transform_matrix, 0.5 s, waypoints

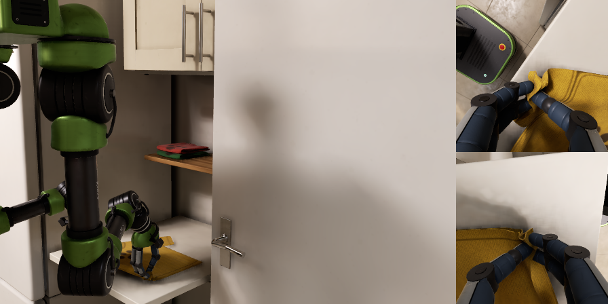R 415 13 891, 0 0 -100, -100 -1 0, 0, tips 0 -8 146, 12 4 147, -12 5 147. L 344 239 897, 0 0 -100, 86 51 0, 0, tips 0 7 145, 12 -6 147, -12 -5 146. Camera -379 -1027 1492, 73 66 -17, 67 -74 2
right matrix: 0.005 -1.000 -0.001 0.415 -1.000 -0.005 -0.004 0.013 0.004 0.001 -1.000 0.891; gripper: 0.000; thumb: 0.000 -0.008 0.146; index: 0.012 0.004 0.147; middle: -0.012 0.005 0.147
left matrix: -0.514 0.858 -0.001 0.344 0.858 0.514 -0.003 0.239 -0.002 -0.003 -1.000 0.897; gripper: 0.000; thumb: 0.000 0.007 0.145; index: 0.012 -0.006 0.147; middle: -0.012 -0.005 0.146

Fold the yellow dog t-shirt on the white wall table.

right matrix: 0.005 -1.000 -0.001 0.414 -1.000 -0.005 -0.002 0.014 0.002 0.001 -1.000 0.892; thumb: 0.000 0.018 0.131; index: 0.012 -0.015 0.137; middle: -0.012 -0.015 0.137
left matrix: -0.514 0.858 -0.004 0.365 0.858 0.514 -0.003 0.238 -0.001 -0.005 -1.000 0.929; thumb: 0.000 -0.017 0.131; index: 0.012 0.013 0.137; middle: -0.012 0.014 0.136
